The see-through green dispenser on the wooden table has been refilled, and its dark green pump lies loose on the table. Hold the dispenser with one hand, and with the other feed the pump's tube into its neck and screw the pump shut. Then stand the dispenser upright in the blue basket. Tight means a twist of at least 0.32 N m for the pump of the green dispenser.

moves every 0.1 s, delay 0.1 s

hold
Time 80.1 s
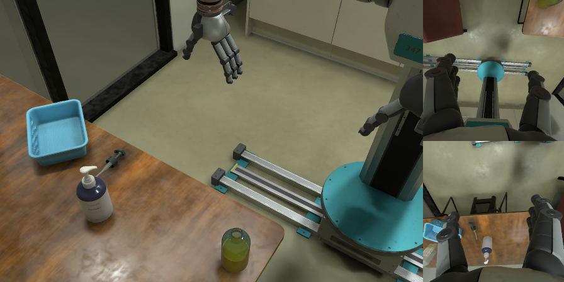C546 R499655467500600500583500444126t500425645i523574647m500574647r477574647e515610548 L587632373500600500417500556126t500576645i523426647m500426647r477426647e668587361

Ri500503499r500503499
Ri500511495r500511495
Ri500517491r500517491
Ri500520489r500520489
hold
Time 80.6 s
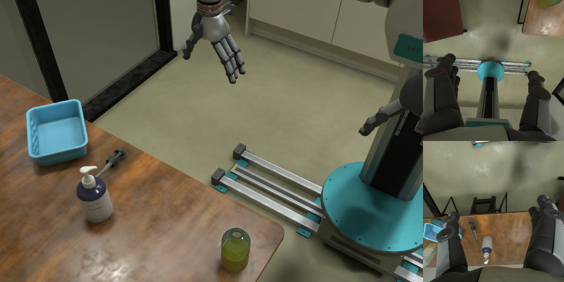C546 R499655467500600500583500444126t500425645i523585641m500574647r477585641e515610548 L587632373500600500417500556126t500576645i523426647m500426647r477426647e668587361

Ri500513491r500513491
Ri500507494r500507494
hold
Ri500504496r500504496
B500497502
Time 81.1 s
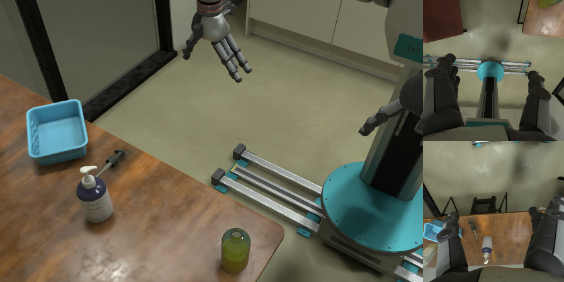C546 R499655467500600500583500444126t500424645i523599633m500574647r477599633e515610548 L587632373500600500417500556126t500576645i523426647m500426647r477426647e668587361

B500487508
Ri500502498r500502498 B500475517
B500463525
B499453530
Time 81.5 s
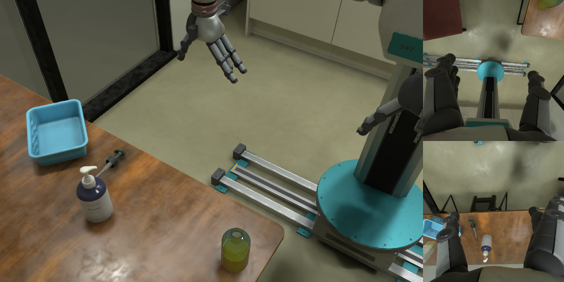C546 R494655465500600500585500447126t500424645i523598633m500574647r477598633e509610547 L585631375500600500415500553126t500576645i523426647m500426647r477426647e667587364

B497445535
Ri500505495r500505495 B496441539
B495439541
B492439541
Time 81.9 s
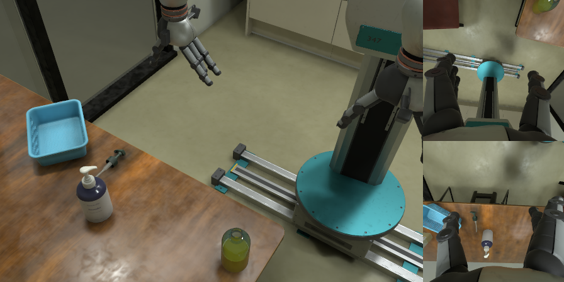C546 R477655461500600500590500457126t500424645i523598634m500574647r477598634e485610543 L578631381500600500410500543126t500576645i523426647m500426647r477426647e661587378

B490442539
B490448535
B490456529
B491466523
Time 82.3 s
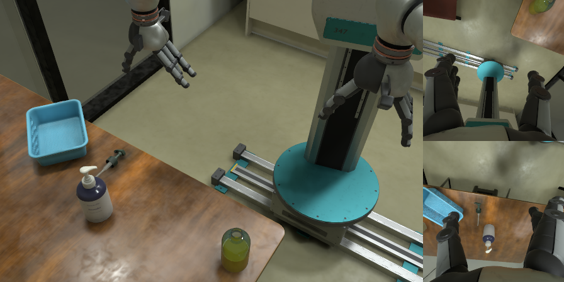C546 R462655457500600500595500468126t500424645i523598633m500574647r477598633e459610539 L571631389500600500405500532126t500576645i523426647m500426647r477426647e654587396

B494477516
B497489509
hold
hold
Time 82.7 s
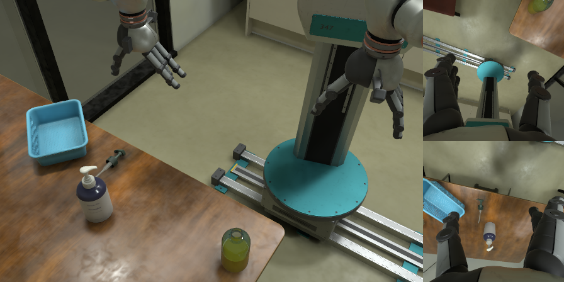C546 R457655455500600500596500472126t500424645i523598633m500574647r477598633e449610537 L569632393500600500404500528126t500576645i523426647m500426647r477426647e651587405

hold
hold
hold
hold
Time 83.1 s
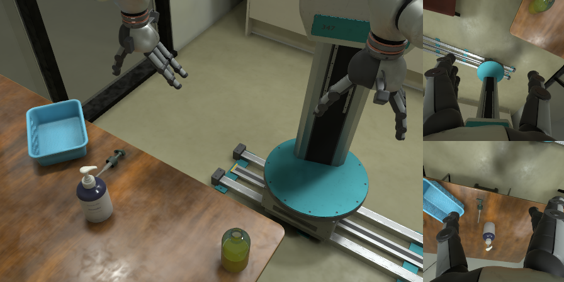C546 R458655455500600500596500472126t500424645i523598633m500574647r477598633e449610537 L570632392500600500404500528126t500576645i523426647m500426647r477426647e651587404

hold
Lt500499500i500501500m500501500r500501500
R497501499499501500500t500506500m500494500 L498503498498502502500t500494500i500506500m500506500r500506500
R494503497497502501500t500512500m500489500 L496507497495504505500t500488500i500512500m500512500r500512500
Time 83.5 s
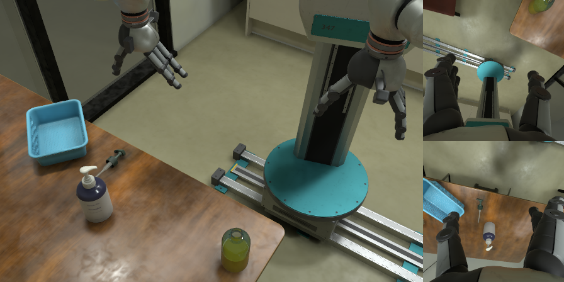C546 R458655455500600500596500472126t500425645i523598633m500574647r477598633e449610537 L570632392500600500404500528126t500575645i523427647m500427647r477427647e651587405

R489506495495503502500m500489500 L493512495492508509500t500488500i500512500m500512500r500512500
R486508493494504502500t500510499m500489499 L491517492489511513500t500490500i500511500m500511500r500511500
R483509492493505503500t500508499m500489499 L490520490487512515500t500493500i500504500m500504500r500504500
R483510492492506503500t500507500m500489500 L489521489486513516500t500496500i500499500m500499500r500499500
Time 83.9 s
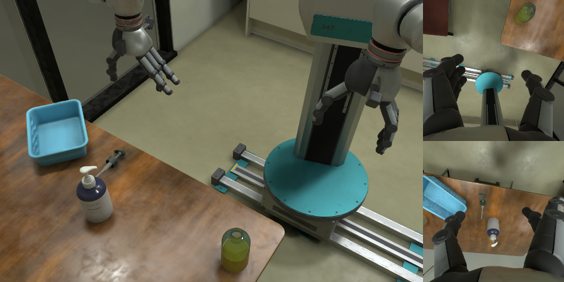C546 R452658452497600492594500467104t500437645i523598633m500560647r477598633e449611539 L566638389483598487410490542104t500562645i523441647m500441647r477441647e657590403

R483511492492505503500t500506500m500488500 L489521489486514517500t500498501i500503500m500503500r500503500
R483512493492505503500t500506500m500487500 L489521489486514516500t500504500i500502500m500502500r500502500
R484513493493505504500t500507500m500488500 L489521489486513516500t500499500
R485515493493505504500t500508500m500488500 L488522489486513517500t500491500i500504500m500504500r500504500
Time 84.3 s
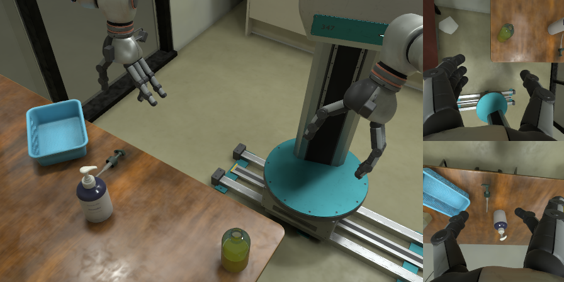C546 R444663449492598481591500459084t500444645i523598633m500545646r477598633e450614542 L560647383456586473424481563101t500562646i523442647m500442647r477442647e667598400

R487516493493505504500t500509500m500489500 L489523489486513517500t500498499i500501500m500501500r500501500
R488517494493505504500t500509500m500495500 L489522489487513516500t500496500i500502500m500502500r500502500
R490518495493504503500t500509500m500496500 L488522488487514516500t500502499i500499500m500499500r500499500
R492518496494504503500t500509500m500498500 L488523487486513516500
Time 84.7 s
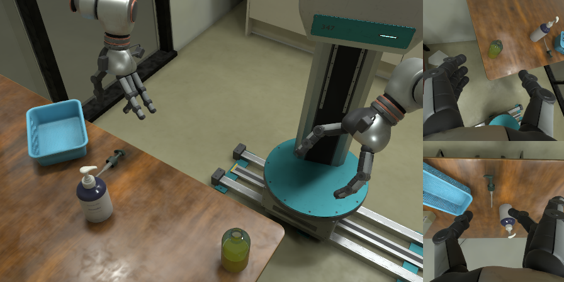C546 R438671445484595472588500452065t500453645i523598633m500535647r477598633e450617544 L554656379431566469444480580095t500557646i523444647m500444647r477444647e676611398

R494519498496503503500t500509500 L489523488486513517500e511533502
R497518499497502502500t500505500m500499500 L489523488486513516500e507526502
R499514499t500506499i500504497m500488498r500504497 L491520491489511513500e500516501
R499511499t500502500i500505496m500499500r500505496 L491516495492509511500e489487498
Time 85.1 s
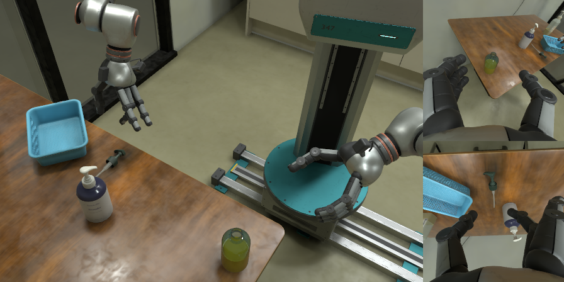C546 R436679444480592467586500448055t500461645i523598633m500533647r477598633e450619546 L549666374413541473466488593097t500558645i523444647m500444647r477444647e681625399

R499510499t500503499m500497499e500498499 L492512492492506510500e476461496
R499512500499501500500t500503500m500505501e500501500 L494513488492505509500e472469498
R499515500 L492520489492507509500e473499498
R500517499499501501500 L489528492493507508500
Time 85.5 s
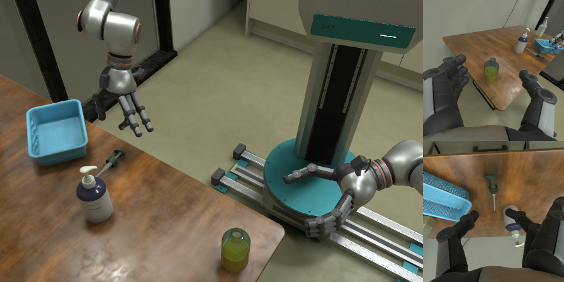C546 R436684444480592467585500448049t500464645i523601630m500530646r477601630e450619545 L545672370405525479477496597097t500559645i523444647m500444647r477444647e672615398

R500518498 L488536494496504505500
R499518499499501501500 L487539496498502502500
R499517500498501501500 L487538498
R500516500 L489534499
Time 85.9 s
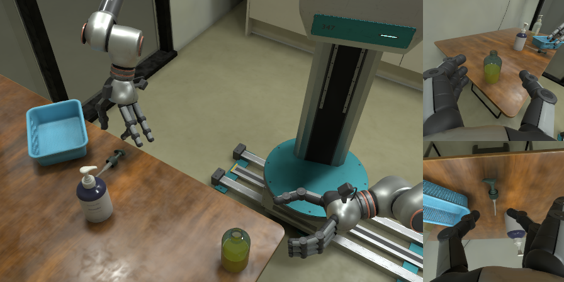C546 R435692443478591466584500446049t500465645i523602630m500532647r477602630e450618544 L540687368403517484484500599097t500559645i523444647m500444647r477444647e661626398

R500511499499500500500 L493525499500499500500
R500506499 L496516499
R500502500 L498507500
hold
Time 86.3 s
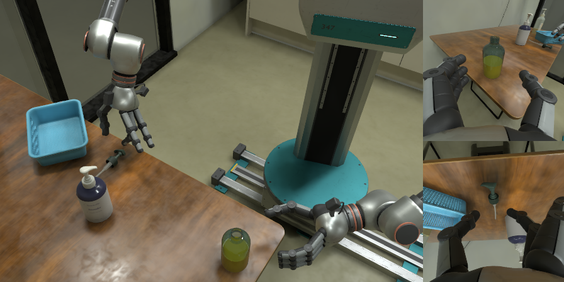C546 R435696443477591465584500446049t500465645i523602630m500532647r477602630e450619543 L537697368403517484484500599097t500559645i523444647m500444647r477444647e654635400

hold
hold
R499504498m500499500 L496501498t500495500i500503500m500503500r500503500
R498509496500499500500t500505499i500500499m500493498r500500499 L489502497t500494500i500507500m500507500r500507500
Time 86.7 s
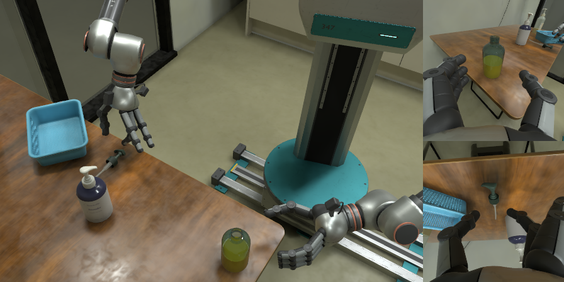C546 R435696443477591464584500446049t500465645i523602630m500532647r477602630e450619543 L537697368403517483483500599097t500559645i523444647m500444647r477444647e654635400

R496516494t500502500i500501499m500498500r500501499 L480505496i500509500m500509500r500509500
R494522492500499500500t500505499m500493499 L473506495i500504500m500504500r500504500
R493524491t500512498i500499500m500484496r500499500e498502483 L470506495i500504500m500504500r500504500
R494522491t500503500i500503497m500499500r500503497 L472506495t500496500i500504500m500504500r500504500
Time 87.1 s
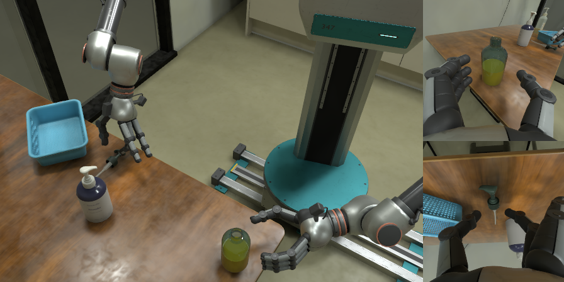C546 R433704440478591464585500447041t500468644i523600631m500527646r477600631e449618538 L527699366403517484484500599085t500553645i523451647m500451647r477451647e644637402

R496518493t500504500i500502498m500496500r500502498 L477504496t500492500
R497513495t500497501m500508502 L482502497t500496500i500504500m500504500r500504500
R498508497t500498501 L489502498t500496500i500503500m500503500r500503500
R499505498i500504496r500504496 L494502499t500498500
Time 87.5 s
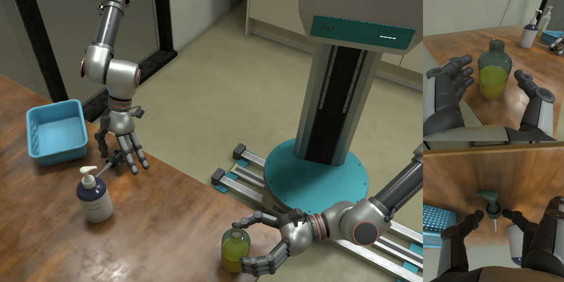C546 R431711437478591464585500447034t500472644i523599633m500524646r477599633e448619531 L517701364403517484484500599076t500549645i523455647m500455647r477455647e631640407

Rm500502501 L497501499t500497500
Lt500498500i500501500m500501500r500501500
Lt500493500i500505500m500505500r500505500
R500500500t500503500m500498500 Lt500497500i500503500m500503500r500503500
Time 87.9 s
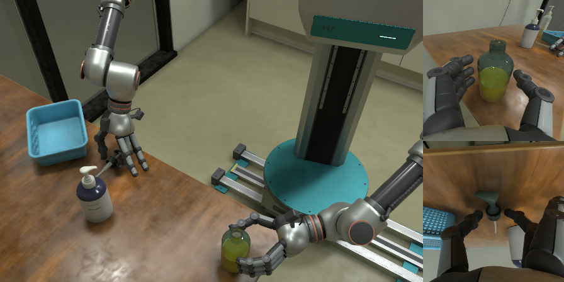C546 R431712437478591464585500447039t500471645i523598633m500527647r477598633e448619530 L516701364403517484483500599073t500547645i523456647m500456647r477456647e629641409

Rt500505500m500495500 Lt500496500i500505500m500505500r500505500
Rm500495500 Lt500495500i500505500m500505500r500505500
Rt500505500m500495500 Li500505500m500505500r500505500
Rt500505500m500495500 Lt500495500i500505500m500505500r500505500
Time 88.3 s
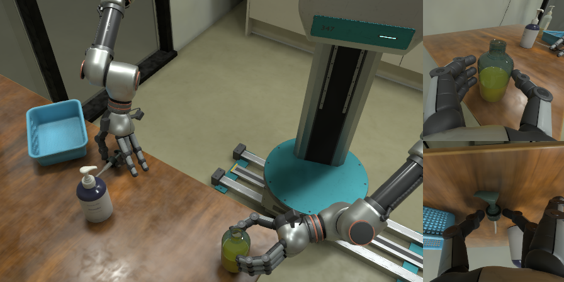C546 R431712437478591464585500447031t500475645i523598633m500523647r477598633e448619530 L516701364403517483483500599063t500542645i523462647m500462647r477462647e629641409

Rt500501500m500499500 Lt500501500i500505500m500505500r500505500
Rt500507498i500503497m500489497r500503497 Li500501500m500505500r500505500
Rt500514495i500501500m500478491r500501500 Lm500500499r500501500
Rt500520492i500497502m500470486r500497502 Lt500487498i500505499m500504499r500504499
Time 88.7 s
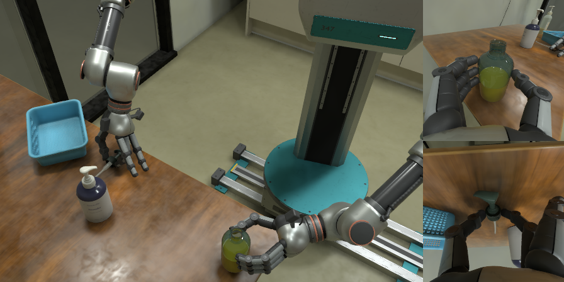C546 R431712436478591464585500447024t500478645i523598633m500520646r477598633e448619530 L516701363403517483483500599059t500542645i523464647m500466647r477466647e629641409

Rt500518493i500495504m500473488r500495504 Lt500475495i500511498m500509498r500509498
Ri500494505m500474489r500494505 Lt500468492i500515497m500515497r500513497
Rt500517494i500493505m500475490r500493505 Li500515497r500514497
Rt500516494m500476490 Lt500471492i500518496m500517496r500516496
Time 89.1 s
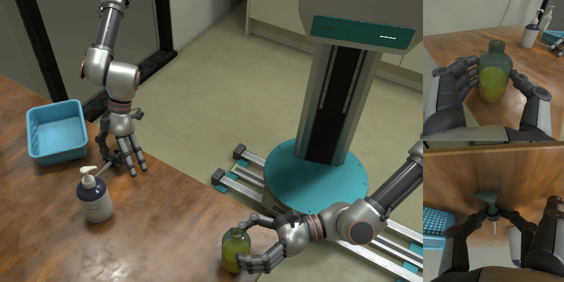C546 R431712437478591464585500447022t500479644i523593637m500519646r477593637e448619530 L516701364403517483483500599054t500538645i523465647m500466646r477466647e629641409

Rm500477490
Rt500515495i500496502m500477491r500496502 Lm500517497r500516497
R500499500t500514495i500496502m500479491r500496502
R501495502i500496503r500496503
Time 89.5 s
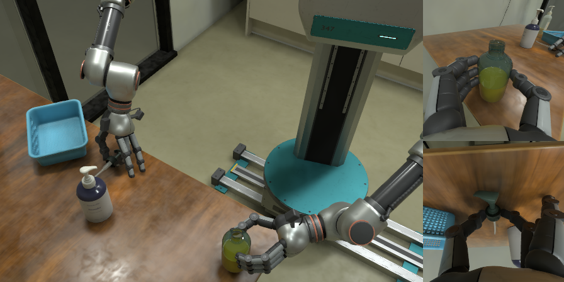C546 R431712437478591464585500447022t500479644i523587641m500519646r477587641e448619530 L516701364403517483483500599054t500538644i523466646m500466646r477467646e629641409

R503490504500499500500t500513496i500495503m500480492r500495503
R505481508500498500500i500496502r500496502
R507474510501496500500i500501499r500501499
R508471508503489501500i500501499r500501499
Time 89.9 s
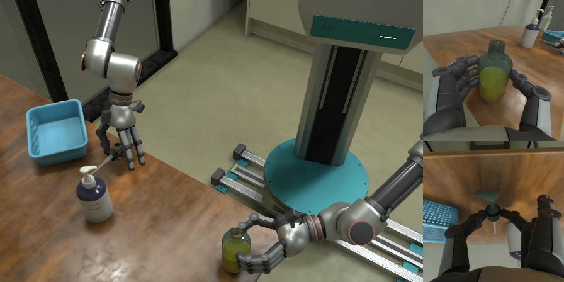C546 R433706439479591464586500450022t500479645i523582644m500519646r477582644e449619535 L516701364403517483483500599053t500538644i523466646m500466646r477467647e629641409

R509472505505480501500i500499500m500481493r500499500
R510473502507473500500 L500500500
R510475501508468501500t500512496i500497501m500482493r500497501
R510476500508465501500i500497501r500497501
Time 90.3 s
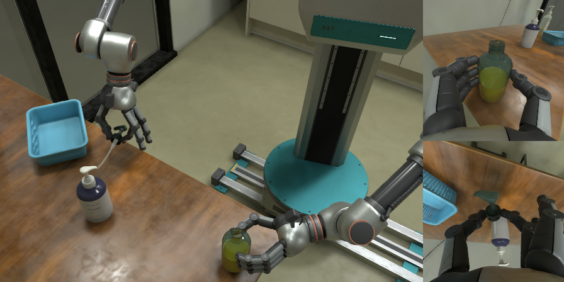C546 R437693441489593466598504481022t500479645i523581644m500519646r477581644e449619541 L516701364403517483483500599053t500538644i523466646m500466646r477467647e629641408

R511475499508465501500t500511496i500497501m500483493r500497501
R511475499509465501500
R511475499509465501500
R511475498508465501500
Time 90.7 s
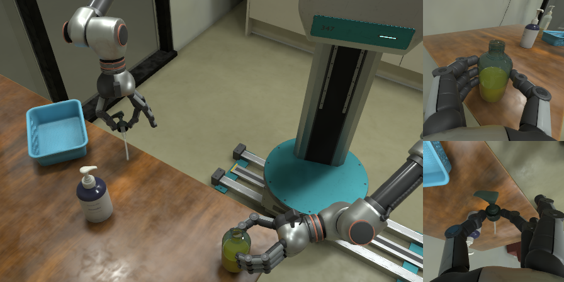C546 R442682442504597477593505536022t500479645i523578645m500519646r477578645e449617538 L516701364403517483483500599053t500538644i523466646m500466646r477467647e629641408

R511476497508465502500
R513480493506465503500
R514483488504465505500e500488476
R515486483502465506500e501486475
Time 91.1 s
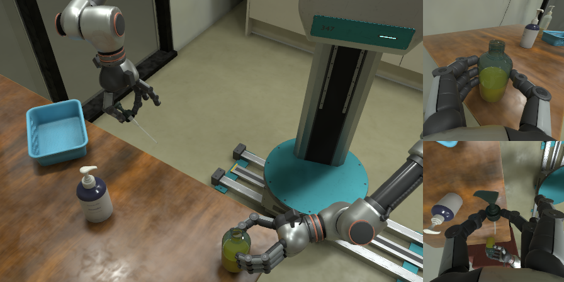C546 R448672440509599490561503579022t500479645i523578645m500519646r477578645e449613530 L516701364403517483483500599053t500538644i523466646m500466646r477467647e629641408

R516489480500465506500
R517490479499465507500
R517489478499465507500
R517489478499465507500
